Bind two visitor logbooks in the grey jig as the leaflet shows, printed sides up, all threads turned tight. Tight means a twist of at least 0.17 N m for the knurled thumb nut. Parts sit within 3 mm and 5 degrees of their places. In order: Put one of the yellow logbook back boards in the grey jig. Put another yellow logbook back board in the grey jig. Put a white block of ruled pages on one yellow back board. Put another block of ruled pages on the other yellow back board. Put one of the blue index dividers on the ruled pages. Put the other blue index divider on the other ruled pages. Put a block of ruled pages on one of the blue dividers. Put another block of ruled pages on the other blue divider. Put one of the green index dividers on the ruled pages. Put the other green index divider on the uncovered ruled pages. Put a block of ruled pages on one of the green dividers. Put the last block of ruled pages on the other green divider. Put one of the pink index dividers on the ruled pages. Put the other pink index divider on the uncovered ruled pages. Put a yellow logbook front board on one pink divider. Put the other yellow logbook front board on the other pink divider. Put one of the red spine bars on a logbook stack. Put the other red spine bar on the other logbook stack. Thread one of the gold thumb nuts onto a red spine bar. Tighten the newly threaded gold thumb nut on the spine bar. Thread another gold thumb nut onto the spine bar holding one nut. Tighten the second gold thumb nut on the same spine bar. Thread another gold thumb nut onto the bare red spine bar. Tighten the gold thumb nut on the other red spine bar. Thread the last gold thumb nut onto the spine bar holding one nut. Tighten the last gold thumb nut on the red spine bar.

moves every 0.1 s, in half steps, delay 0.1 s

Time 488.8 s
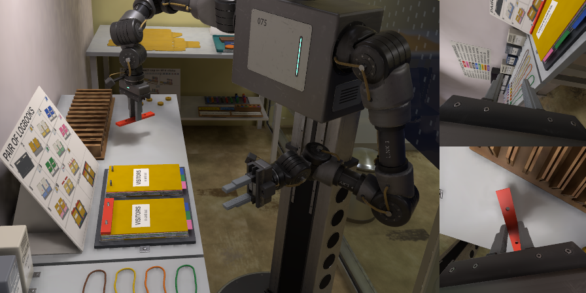C527 R435671624500600500423500564023e438580676 L510661497419510443508600505040e620666510

R503498387500464500500
R503500387500462500500e434498384
R502500389498462499500e446488376
R503500389498462499500e455484373
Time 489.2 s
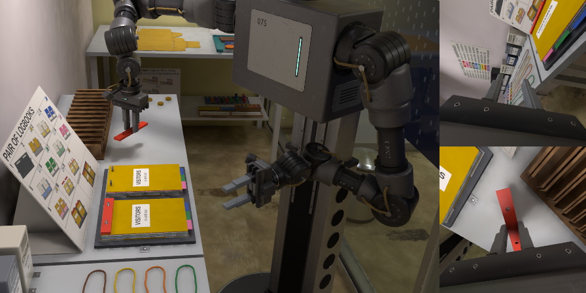C527 R436671600500600500408500540023e423579651 L510661497419510443508600505040e620667510

R503500389500464500500e465488377
R503498387500464500500
R502498385498462499500
R503500387498462499500
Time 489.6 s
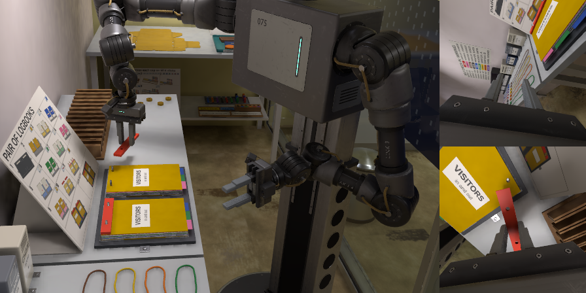C527 R436671576500600500401500514023e418578624 L510661497419510443508600505040e620666510

R502502391499462502500
R503504400499464502500
R502514434498478499500
R501522470498492499500
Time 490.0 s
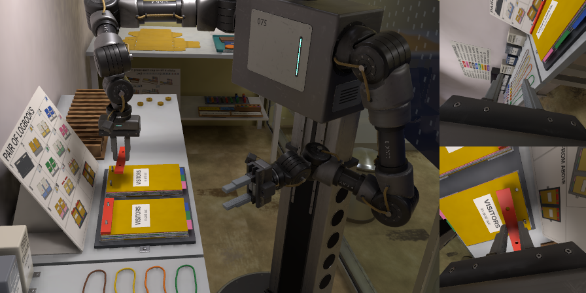C527 R437672554500600500401500487023e418579605 L510661497419510443508600506040e620667510

R498518493
hold
hold
hold
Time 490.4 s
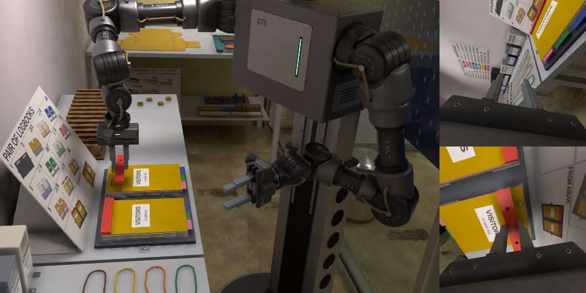C527 R437675552500600500401500486023e419581604 L510661497419510443508600505040e620666510

hold
hold
hold
hold
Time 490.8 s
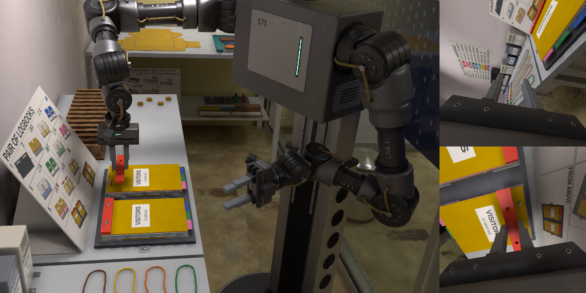C527 R437675552500600500401500486023e419581604 L510661497419510443508600505040e620666510

hold
hold
R498500499
R494500500
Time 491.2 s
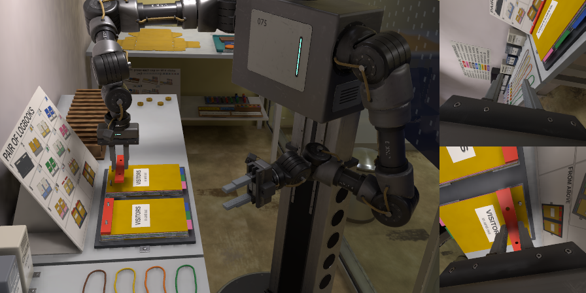C527 R437675552500600500401500486023e419581604 L510661497419510443508600505040e620666510

R491502501
R489502500
R487502499
R487502499
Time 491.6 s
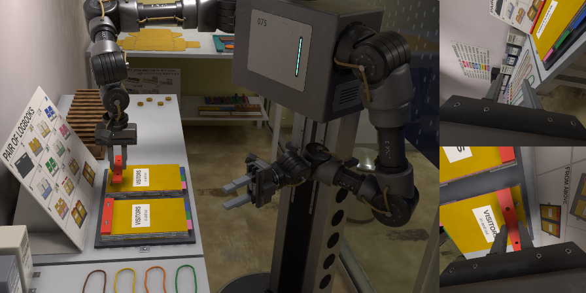C527 R435675552500600500401500486023e418581604 L510661497419510443508600505040e620666510

R490502498
R490504498
R490504498
R491506501
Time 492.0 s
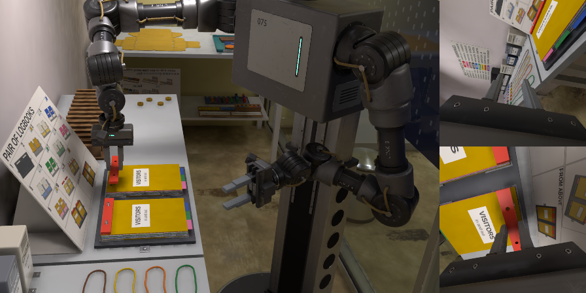C527 R432676551500600500401500486023e418581604 L510661497419510443508600505040e620666510

R491508501
R492508499
R496508499
R500508500
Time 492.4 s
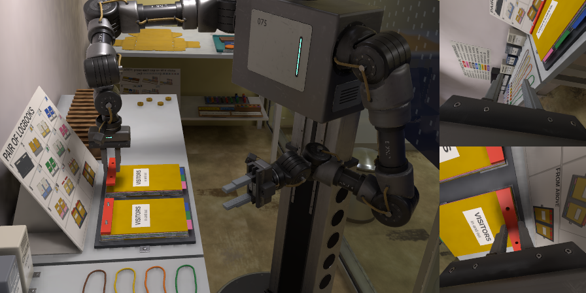C527 R430678551500600500401500486023e419582604 L510661497419510443508600505040e620666510

R500510500
R500510500500498500500
R500510500
R500508500
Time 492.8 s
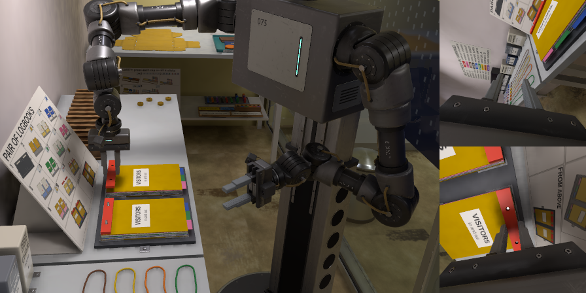C527 R430680551500600500401500485023e419584604 L510661497419510443508600505040e620666510

R501506498
hold
R500500500
R499500502
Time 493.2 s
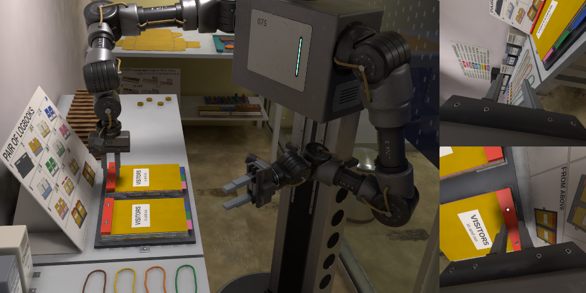C527 R430681551500600500401500485023e419584604 L510661497419510443508600505040e620666510

hold
R501500503
R502500501
R503502499
R503504499
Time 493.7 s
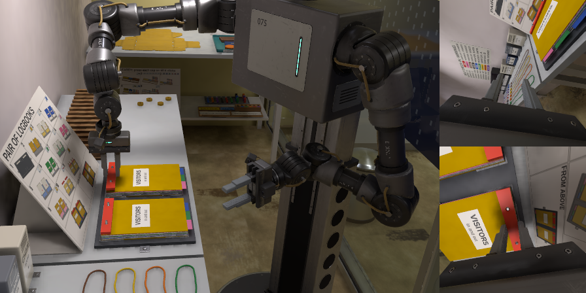C527 R430681551500600500401500485023e419584604 L510661497419510443508600505040e620666510

R500506500
hold
hold
hold
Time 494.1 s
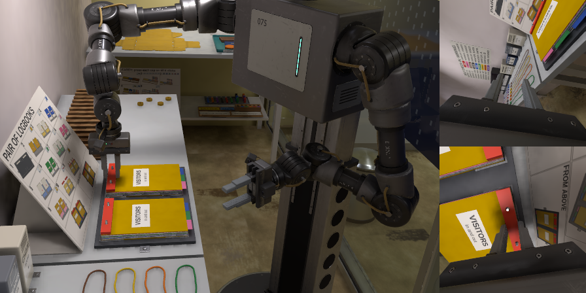C527 R430682551500600500401500485023e419585604 L510661497419510443508600505040e620666510

R500500500500500500517
hold
hold
hold
R502488501
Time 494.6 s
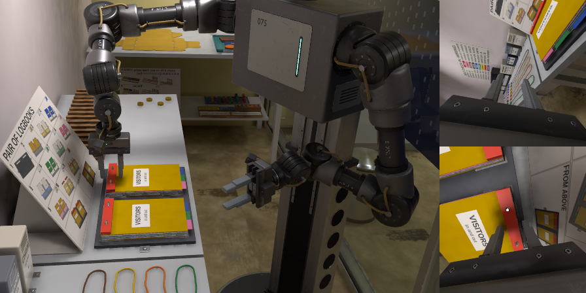C527 R430682551500600500401500485040e419585604 L510661497419510443508600505040e620666510

R502456501e497464503
R501432509500502500500
R499436530500504500500
R498456555500508500500
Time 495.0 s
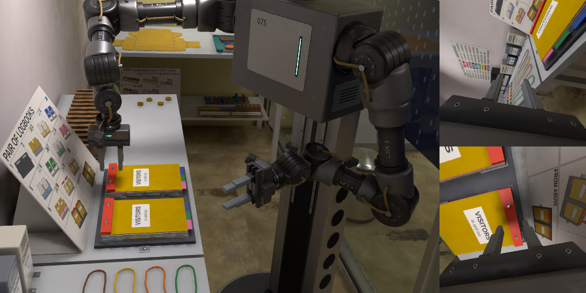C527 R431672553500600500401500486040e418577608 L510661497419510443508600505040e620666510

R496478582500510500500
R495494601502512501500
R496502608503514499500
R497502606500514500500
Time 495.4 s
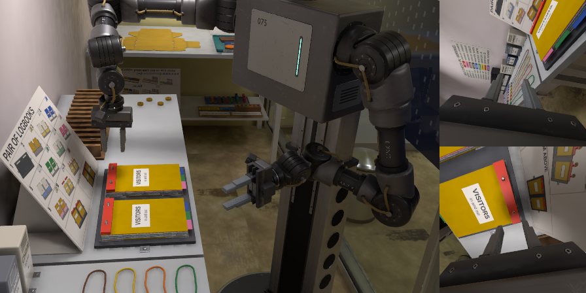C527 R430668571500600500400500494040e418575627 L510661497419510443508600505040e620666510

R499502607500512500500
R497502606500512500500
R496502608501514498500
R496502608503514499500
